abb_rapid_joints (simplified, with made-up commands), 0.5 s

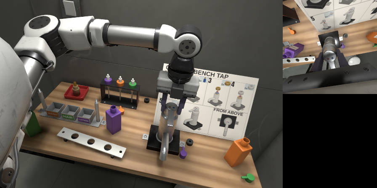R joints -16 107 81 105 72 94 87, 612 -296 166, 1 0 -100, 4 -100 0, 40. Torso joints 549. Base. Camera 169 -269 557, 77 13 -62, 22 -97 8
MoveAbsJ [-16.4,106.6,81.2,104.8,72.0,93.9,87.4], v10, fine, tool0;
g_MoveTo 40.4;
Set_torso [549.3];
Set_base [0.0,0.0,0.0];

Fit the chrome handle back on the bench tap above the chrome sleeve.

MoveAbsJ [-16.3,106.5,81.3,104.9,72.1,93.9,87.4], v10, fine, tool0;
g_MoveTo 65.4;
Set_torso [550.3];
Set_base [0.0,0.1,0.0];
